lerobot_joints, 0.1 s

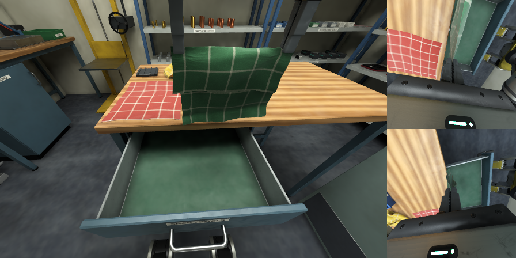R joints 140 38 -109 85 -52 107 -45, 413 -207 1062, -1 0 -100, -100 -2 1, 2. L joints 129 9 -92 69 126 -107 -24, 410 10 1063, -1 0 -100, -100 -2 1, 2. Torso joints 236. Base. Head -3 43. Camera 123 -4 1114, 73 -4 -68, -5 -100 0
{"right_j1.pos": 140.3, "right_j2.pos": 38.0, "right_j3.pos": -109.3, "right_j4.pos": 84.7, "right_j5.pos": -52.1, "right_j6.pos": 107.0, "right_j7.pos": -45.1, "right_grip.pos": 2, "left_j1.pos": 129.0, "left_j2.pos": 9.0, "left_j3.pos": -91.6, "left_j4.pos": 69.0, "left_j5.pos": 125.6, "left_j6.pos": -107.3, "left_j7.pos": -24.0, "left_grip.pos": 2, "t1.pos": 236.1, "forward.pos": 0.0, "left.pos": 0.0, "turn_left.pos": 0.0, "pan.pos": -2.8, "tilt.pos": 43.0}

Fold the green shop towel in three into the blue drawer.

{"right_j1.pos": 141.4, "right_j2.pos": 39.7, "right_j3.pos": -108.5, "right_j4.pos": 91.0, "right_j5.pos": -50.8, "right_j6.pos": 105.4, "right_j7.pos": -40.7, "right_grip.pos": 0, "left_j1.pos": 129.2, "left_j2.pos": 13.1, "left_j3.pos": -90.6, "left_j4.pos": 77.4, "left_j5.pos": 126.6, "left_j6.pos": -105.6, "left_j7.pos": -19.7, "left_grip.pos": 0, "t1.pos": 236.1, "forward.pos": -0.2, "left.pos": 0.0, "turn_left.pos": 0.0, "pan.pos": -2.7, "tilt.pos": 43.0}
